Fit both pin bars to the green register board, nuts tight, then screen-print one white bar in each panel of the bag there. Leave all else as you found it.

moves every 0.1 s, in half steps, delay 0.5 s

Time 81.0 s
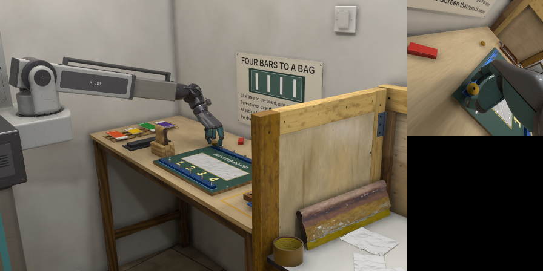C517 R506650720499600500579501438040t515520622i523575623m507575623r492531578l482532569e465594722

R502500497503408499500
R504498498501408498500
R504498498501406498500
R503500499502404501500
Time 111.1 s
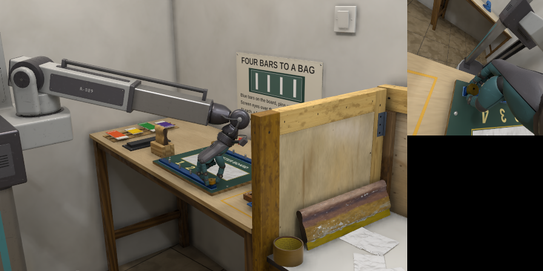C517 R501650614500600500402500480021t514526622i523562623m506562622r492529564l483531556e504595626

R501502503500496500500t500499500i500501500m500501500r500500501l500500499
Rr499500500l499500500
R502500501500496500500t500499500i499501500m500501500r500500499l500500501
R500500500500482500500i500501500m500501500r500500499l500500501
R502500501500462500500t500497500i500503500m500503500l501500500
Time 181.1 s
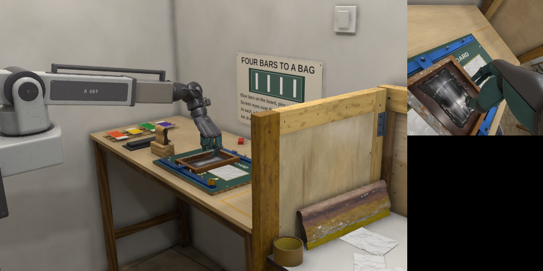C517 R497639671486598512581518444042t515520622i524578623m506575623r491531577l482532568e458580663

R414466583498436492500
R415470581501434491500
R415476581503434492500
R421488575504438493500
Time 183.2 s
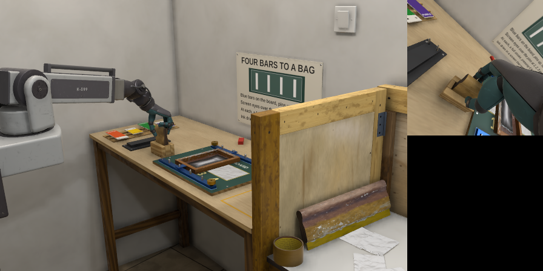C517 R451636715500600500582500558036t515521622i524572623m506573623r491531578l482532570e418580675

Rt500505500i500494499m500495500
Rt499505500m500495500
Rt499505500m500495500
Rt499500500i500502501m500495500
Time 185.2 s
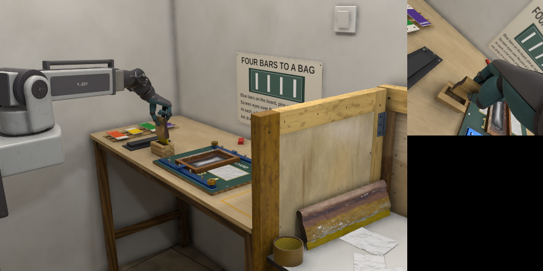C517 R453622714500600499582501558010t514533622i524557622m506557622r492529570l484530560e420569674

R601510460496502507500r500500497
R601510460494500506500
R600510459493500507500
R600508459495500508500
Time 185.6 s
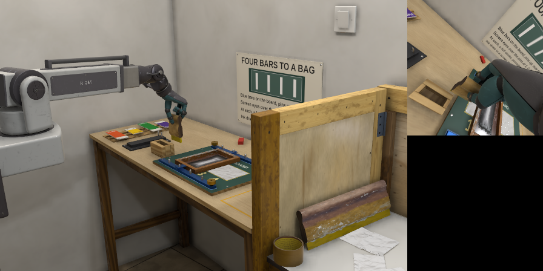C517 R472622706494600495581508558010t514533622i524557622m506557622r492528566l483531557e439568670

R599508461496500507500
R600510459494500506500
R590516463494502506500
R561530475
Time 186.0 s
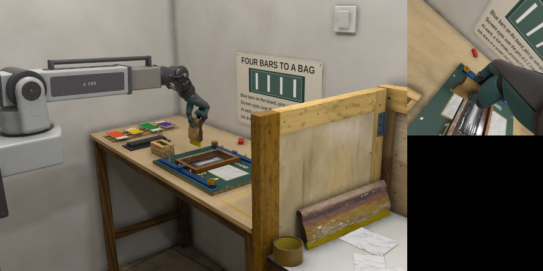C517 R491624698489599492581514557010t514533622i524557622m506557622r492528565l483531556e455569667

R529544488499500502500
R506542494
R494530494
R483514489
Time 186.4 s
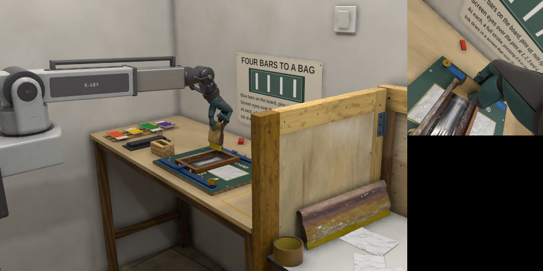C517 R514627689482598488580522556010t514533622i524557622m506557622r492528564l483531556e482570662

R472508480
R466510476
R467508477
R476508485
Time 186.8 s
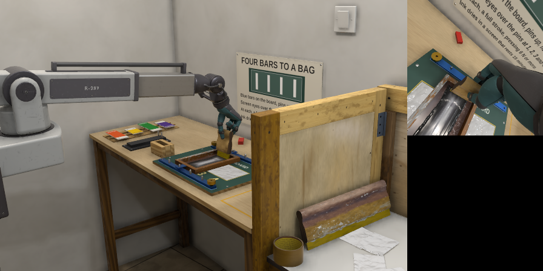C517 R517634687481597487580523556009t514533622i524557622m506557622r492528564l483531556e486576661

Rm499490495
hold
hold
R492508495
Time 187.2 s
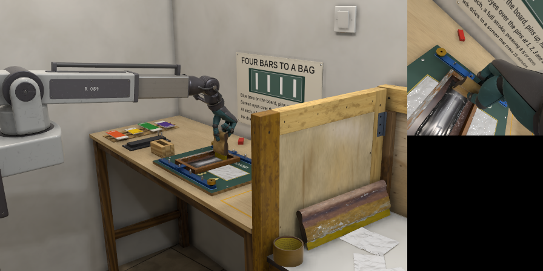C517 R511635683482598488580521556009t515532622i524556622m506557621r492528564l483531556e480577657

R483508489
R472508480
R464508475
R457508470
R457508470t504529486m500490497
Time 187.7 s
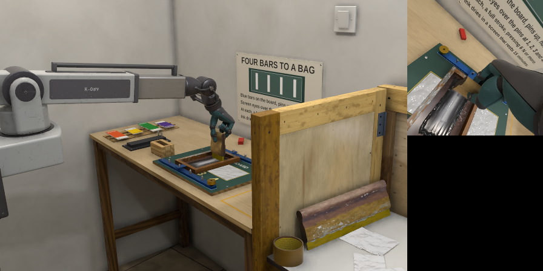C517 R510635682483598488580521556010t515532622i524556622m505557621r492528564l483531556e478577656

R457508470
R458508473
R458508473
R457508470
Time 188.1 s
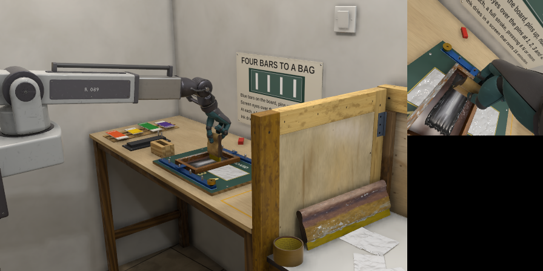C517 R505635678483598488580521556010t515532622i524557622m505557621r492528564l483531556e472577651

R457508470m500488495
R457508470
R459508471
R461508472
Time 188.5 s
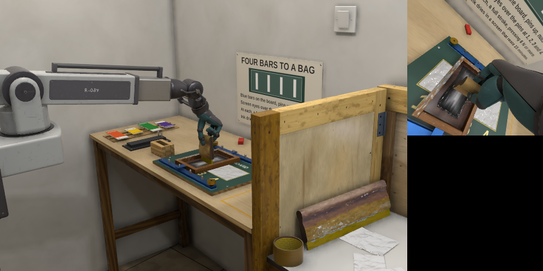C517 R497635673483598488580520556010t515532622i524557622m506558622r492528564l483531556e465577647

R474508481
hold
hold
hold
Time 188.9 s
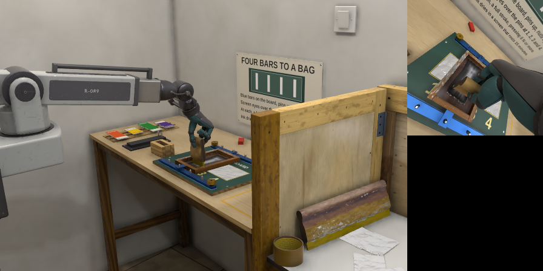C517 R488635667483598488580520556010t515532622i524557622m507558622r492528564l483531556e455576640

R502476504t503526489i497490497m498490496
R503450514t503523490i498491497m499491496
R489450536500500500500t503521492i498492498m499491496
R468468558501500498500t503519492m500492496
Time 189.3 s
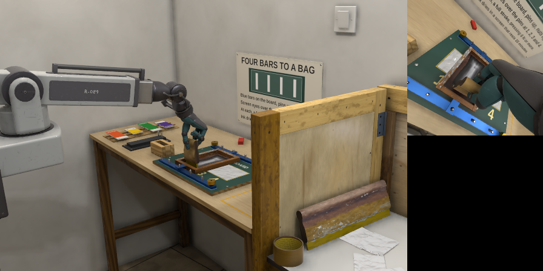C517 R484635664483598488580520556010t515532622i524557622m507558623r492528564l483531556e452576638

R452480571502500497500t503518493i499493498
R446486577503500495500
R445488579503500495500t503517494i499494498m499492497
R445488579505500496500
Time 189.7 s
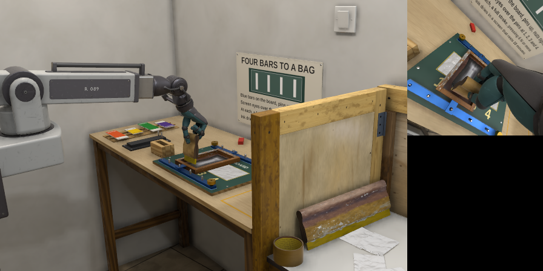C517 R483628668482598488580521556010t514533622i524557622m507559623r492528564l483531556e452570641

R446488582505500496500m499493497
R447490580505500496500t503517494
R448494581505498496500
R449496579505498496500
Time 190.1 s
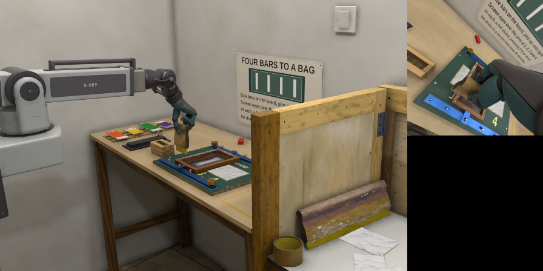C517 R474625681486598489581518556010t515533622i524557622m507559623r492528564l483531556e444568650

R451500578505500496500t502516494
R457504567
R475504543501500498500
R493502515
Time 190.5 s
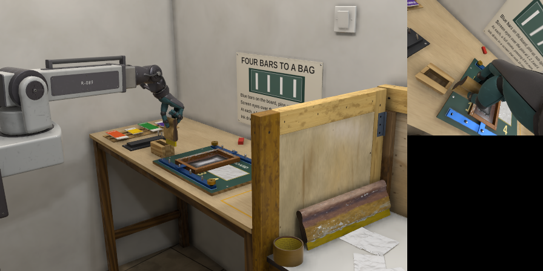C517 R460622701490599492581513557010t515533622i524557622m506558623r492528564l483531556e430567667

hold
R502500497502500501500
hold
R503506499501506503500
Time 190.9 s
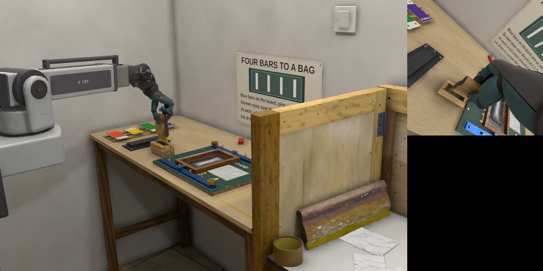C517 R452623714492599494581510557010t515533622i524557622m506558623r492528564l483531556e423568676

R502514501501512503500
R502522501501510503500
R503526499
R504516498
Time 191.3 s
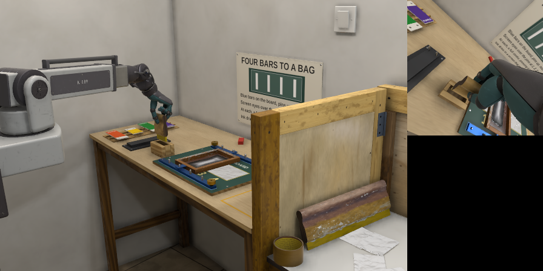C517 R451623715492600494581510557010t515533622i524557622m506558623r492528564l483531556e422568678

R503504499
hold
hold
R503516499
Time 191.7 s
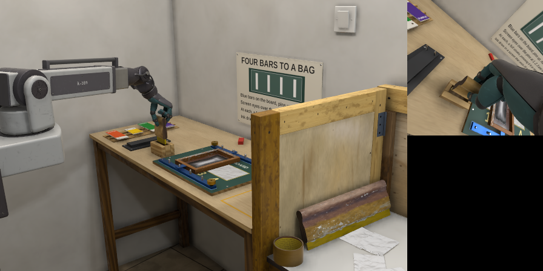C517 R451626715490599495585511552010t515533622i524557622m506558623r492528564l483531556e422570679

R503532499
R501538498
R501534498
R501520498
R503506499
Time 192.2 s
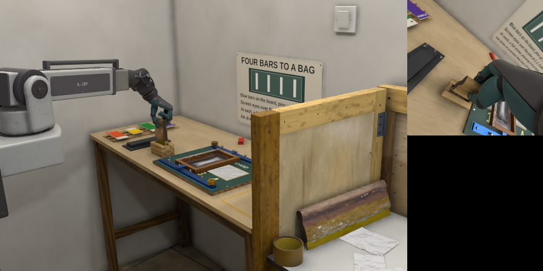C517 R451629715490599495585511552010t515533622i524557622m506558623r492528564l483531556e422573679

hold
hold
R503500499t502512496i499496499m499495498
R503502499t501504499i500499500m500498499r500500499
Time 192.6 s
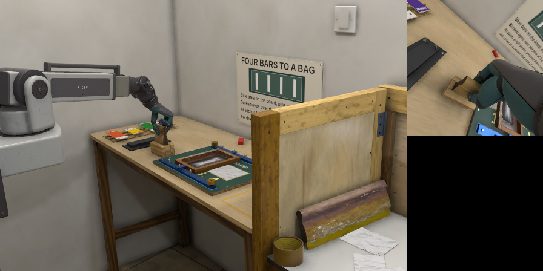C517 R451636715490599495585511552010t515533622i524557622m506559623r492528564l483531556e422578679

Rt500499500i500501500m500501500r500500501
Rr499500500
Rt500499500m500501500r500500499
Ri500501500m500501500r500500499
Rt500497500i500503501m500503500
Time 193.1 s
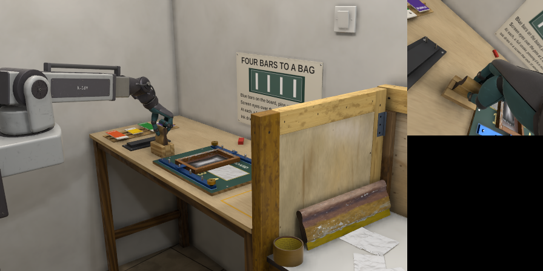C517 R451636715490599495585511552011t515532622i524558622m506559623r492528564l483531556e422579679

Rt500494500i500509501m500507500r500500503l500500503
Rt500492500i500512501m500510500r500500505l499500508
Rt500491500i500512500m500511500r499502508l499500507
Rt500493500i500509500m500509500r499501506l499501509
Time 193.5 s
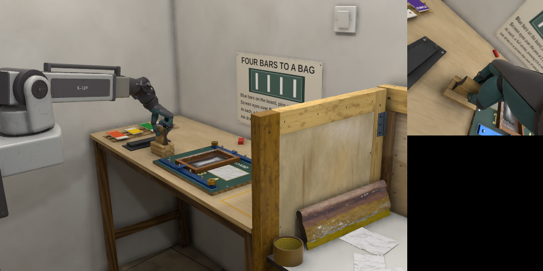C517 R451636715490599495585511552014t515530622i524559622m506560623r492528565l483531556e422579679

R501484498t500502500i500498499m500499500
R501452498t500506500r500501503l500501506
R510434492500506500500r500501502
R525442476499518502500r500501502
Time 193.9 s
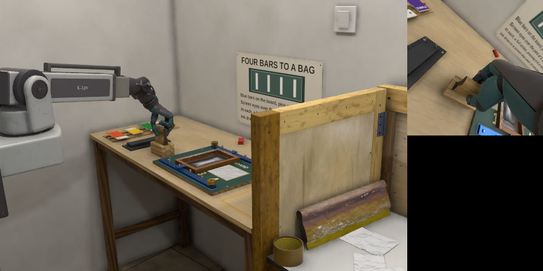C517 R451636715490599495585511552030t515524622i524569624m506568623r492528569l483530561e422579679

R547468456499534502500r500501502l500501502
R571496434499550502500
R585520419498562503500
R588530414500566504500
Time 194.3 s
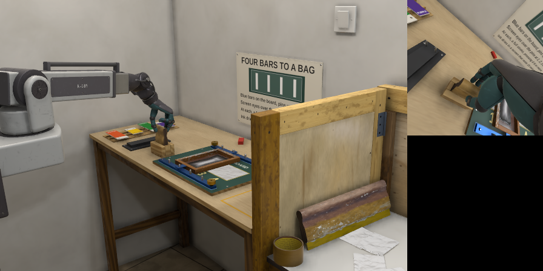C517 R451630715490599495585511552031t515524622i524570623m506570623r492530576l482531568e422575679

R588534414501566503500
R588534414499566502500
R587534416498566503500
R588536414498566503500
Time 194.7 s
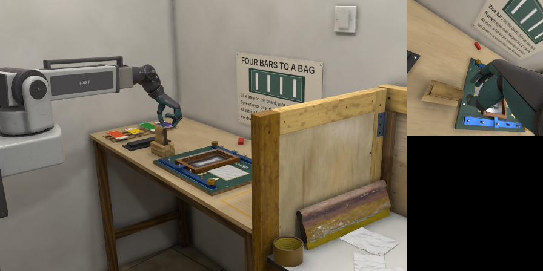C517 R462625704488599498596513526028t515526622i524569623m506569623r492531578l482532570e427569675

R587536416499566502500
R588534414499566502500
R582536420499562502500
R571540429499556502500
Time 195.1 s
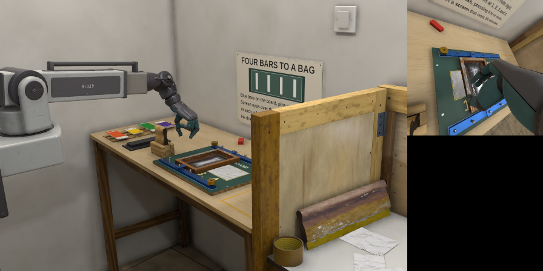C517 R480632687485599505596516478028t515526622i524569623m506569623r492531578l481532570e442574669

R552548448499542502500
R530558472499522502500
R511554490
R503528499
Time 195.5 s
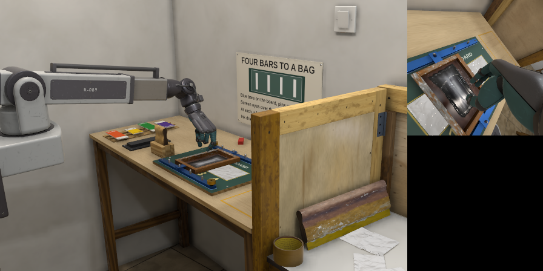C517 R499639669487598513575518436028t515526622i524569623m506569623r492531578l481532570e461580663

hold
hold
hold
hold
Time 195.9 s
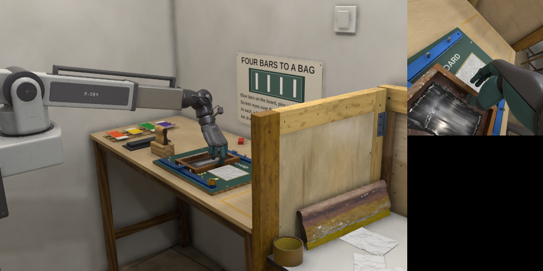C517 R508649660489598516556519420028t515526622i524569623m506569623r492531578l481532570e475588659

hold
R500504500t500503500i500499500m500497500
R498506499t500505500i500496500m500494500
R500504500t500505500
Rt500505500i500496500m500494500
Rt500505500i500496500m500494500
Rt500505500i500496500m500494500
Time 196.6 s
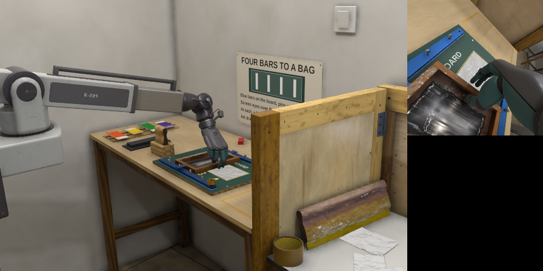C517 R508651661489598515556519420028t515526622i524569623m506569623r492531578l481532570e475591659

Rt500502500i500496500m500499500
Rt500499499i500496499
R500502500i500495499m500500499
Rt501507498i499498500m500495498
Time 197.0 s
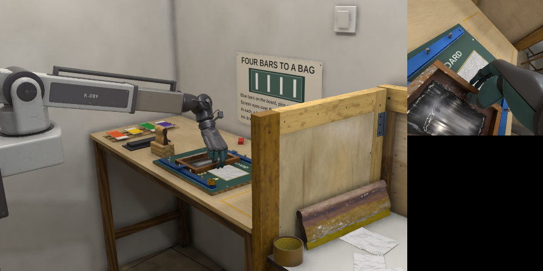C517 R508652661489598515556519420018t515531622i524565623m506563623r492531578l481532570e475592659

Rt502516495i499495499m500491497r500499497l501500498
Rt503523491i498490497m499487495r500499496l502499496
Rt503523490i498488496m499487494r500499496
Ri498489497r500499496l502500496
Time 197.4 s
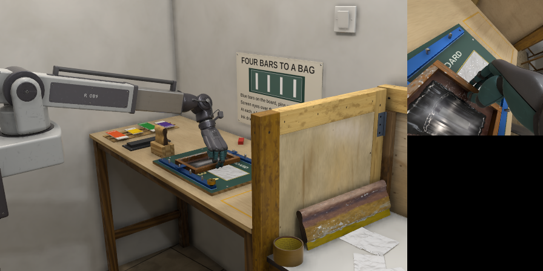C517 R508652661489598515556519420013t515533623i524561623m506561624r492531578l481532570e475592659

Rr500499496l502500496
Rt502523490r500499496l501499496
Rr500499496l501499496
Rr500499496l500499496
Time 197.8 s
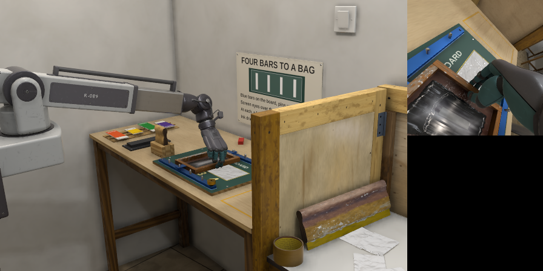C517 R507652661489598515556519420010t515534622i524560622m507560623r492531576l482532568e475592659

R502498501r500499496
R502490501505500503500r500499496l500500498
R503482499508500505500r500499496l500501498
R503470499
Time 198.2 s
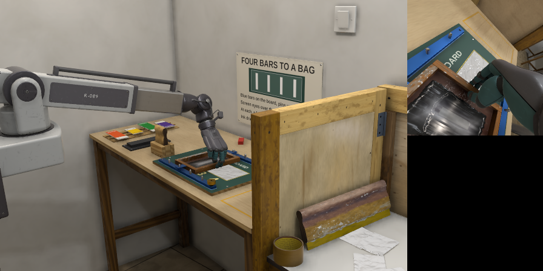C517 R507652661489598515556519420010t515534622i524559622m507559623r492529572l484531563e475592659

R502464501503500502500
R500476500r500501498
R501490498
hold
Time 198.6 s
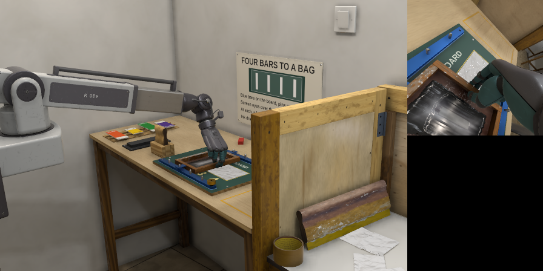C517 R508651661488598517556521420010t515534622i524559622m507559623r492528568l483530559e476590658

Rr500501498
R505500496
R522502469500500500500
R542504441498500499500
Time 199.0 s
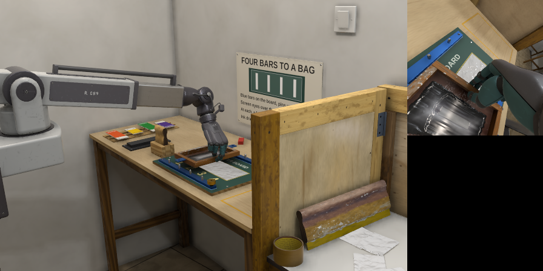C517 R508646661486597519556523420010t515534622i524558622m507559623r492528566l483531557e476586657

R551504428499502497500
R549504431499502497500
R531502456
R512500484
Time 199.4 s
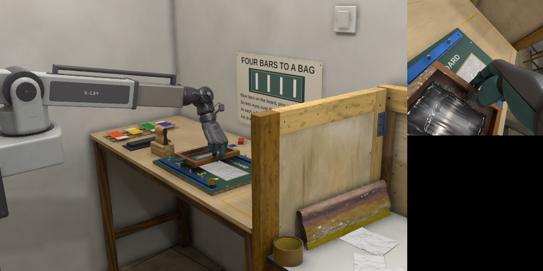C517 R508646660486597519556523420010t515534622i524558622m507559623r492529564l483531557e476586657

hold
hold
hold
hold
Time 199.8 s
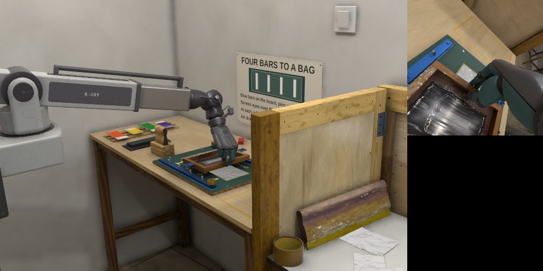C517 R517647647488598519555522420010t515534622i524558622m507559623r492529564l483531557e484587646

R500506500
R499512502
R499516502499502502500
R500516500
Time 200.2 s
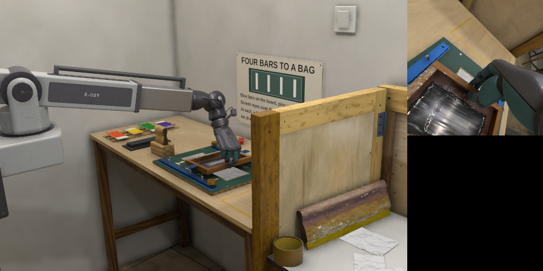C517 R519647645488598518555522420010t515534622i524558622m507559623r492529564l483531557e485587645

R501516498t503524489i499492497l501500500
R501516498
R500510500
hold
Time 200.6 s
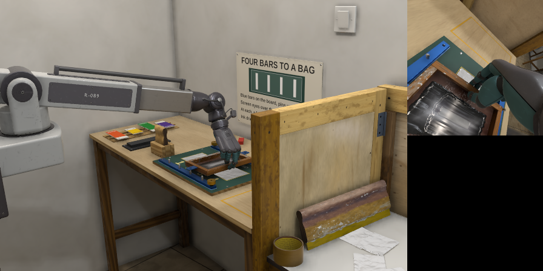C517 R518649645488598518555521419010t515534622i524558622m507559623r492529564l483531557e485589645

hold
hold
Rt501512496i499495499m499494498
R503498499t500499500i500499500m500499500r500500501
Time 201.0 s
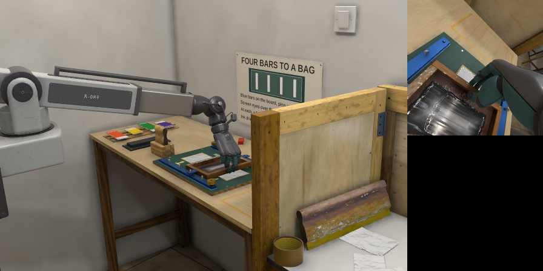C517 R518652645488598518555521419010t515534622i524559622m507559623r493529564l483531557e485591645

Ri500501500m500501500r500500501
Rr500500499
Rt500500499i500501500m500501500r500500499
Ri500501500m500501500
Rt500495499i500505500m500505499r500500501l500500501
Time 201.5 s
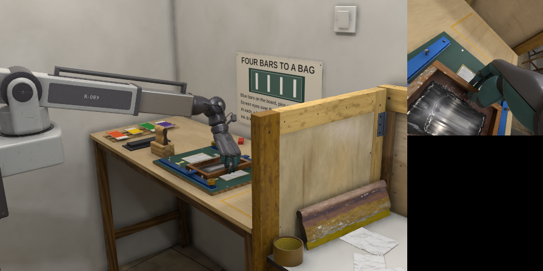C517 R518652645488598518555521419011t515534622i524560622m507560623r493529564l483531556e485591645

Rt500492500i500509501m500508500r499500503l499500502
Rt500494500i500509500r499501509l499500508
R499492502500498500500t500499501i499505501m499502500l500499508
R493466507500496500500t500498500i499505500m499503499l500501509
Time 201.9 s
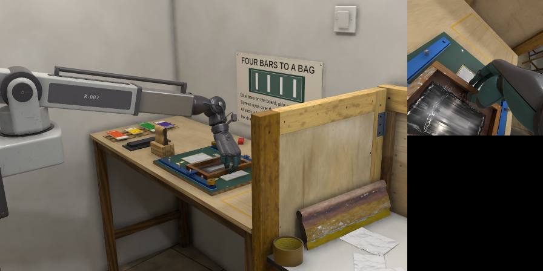C517 R519652645488598518555522419014t515532622i525561622m507561623r493529565l483531557e485591645

R482442521499490497500t500495500i499507500m500506499r500501503l500501504
R455446548499470494500t500493500i500508500m500507500r500501503l500501503
R432460573497452493500i500505500r499501503l500501502
R417470585497444493500i500501500l500501502
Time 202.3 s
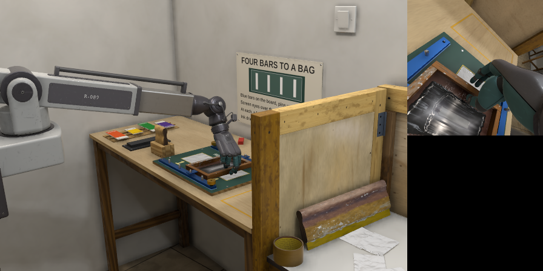C517 R518651645488598518555522419029t515526622i524570623m507569623r492529572l482531563e485591645

R415470588498442492500i500498500m500501500l500501502
R414470590500442493500l500501502
R414472590499442494500
R414474590499442494500l500500502
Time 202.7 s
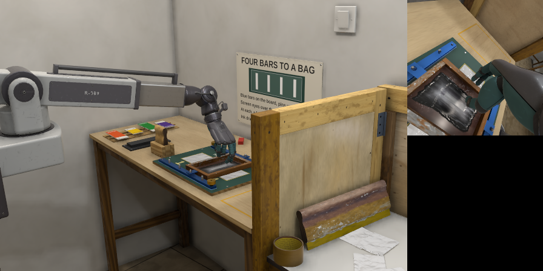C517 R509640654488598514571518432042t515520622i524578623m506575623r492531576l482531568e473582651

R413472592500442493500
R414472590500442493500
R415472588499442494500
R414472590499442494500
